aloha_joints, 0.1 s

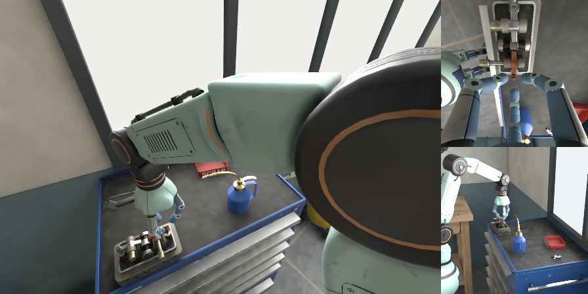R joints -25 5 106 -4 62 57, 377 172 120, 0 0 -100, 86 -51 0, 27, tips 0 -21 147, 19 11 146, -18 11 147. Torso joints 260. Base. Camera 52 170 566, 73 -37 -58, -45 -89 0
[-0.438, 0.081, 1.845, -0.074, 1.080, 1.000, 0.19, 0.000, -0.021, 0.147, 0.019, 0.011, 0.146, -0.018, 0.011, 0.147, 0.260, 0.000, 0.000, 0.000]

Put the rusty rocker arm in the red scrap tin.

[-0.437, 0.084, 1.850, -0.075, 1.071, 1.001, 0.14, 0.000, -0.016, 0.147, 0.015, 0.009, 0.146, -0.014, 0.008, 0.147, 0.260, 0.000, 0.000, 0.000]
